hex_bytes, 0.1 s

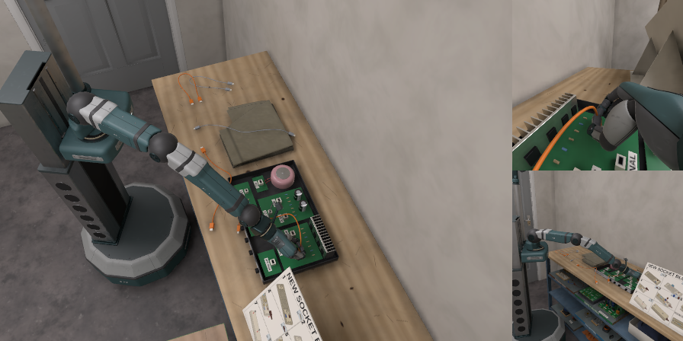R 163 1364 571, 67 72 16, 34 -11 -93, 0, tips 20 39 103, 20 50 104, 7 44 70. Base. Camera 1410, 0 83 55, 100 0 0

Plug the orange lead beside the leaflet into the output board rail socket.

7D67F382D800800800FFF8008008007FD7F380C8018017EA800800800
